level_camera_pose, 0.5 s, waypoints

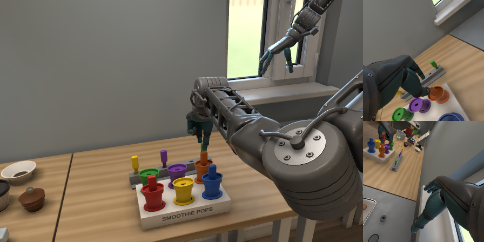R 386 275 1121, 0 100 0, -100 0 0, 96, tips 15 -12 123, 21 106 124, 4 106 125, -13 107 122. L 49 397 742, -1 100 0, 26 0 -97, 16, tips 15 -25 125, 15 -69 125, 7 -43 74, -10 -40 66. Base. Camera 568, -1 40 92, 100 4 0
R597569530500600500400500500096t500500500i500500500m500500500r500500500 L512599435499600500526500403016t500500500i500500500m500500500r500500500 B500500500

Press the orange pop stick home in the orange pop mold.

L512604436499600500525500403015r500500499
